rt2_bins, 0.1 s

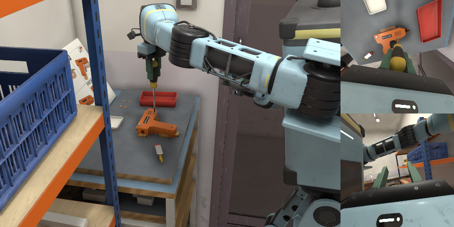R 259 10 1135, 6 87 48, 100 -9 3, 52. L 556 -32 1080, 0 1 -100, -24 -97 -1, 29. Base. Camera 16 989 1571, 37 -79 -49, -91 -42 0

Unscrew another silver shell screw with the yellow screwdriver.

0 128 128 128 128 128 128 135 129 128 128 128 128 84 255 128 128 128
